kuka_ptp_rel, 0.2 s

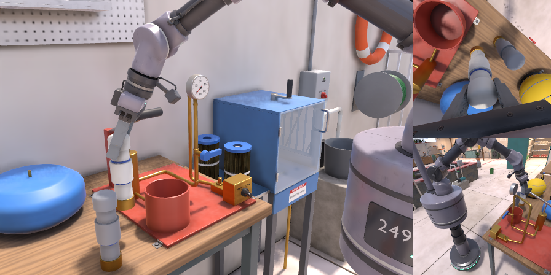R joints 56 51 73 0 39 -30, 427 -545 236, 29 -27 -92, 68 73 1, 49. Torso joints 324. Camera 774 140 499, -65 -70 -30, -73 68 0

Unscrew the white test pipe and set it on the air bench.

PTP_REL {A1 -0.47, A2 9.61, A3 -14.22, A4 -5.55, A5 4.97, A6 5.91}
GRIP(39.1)
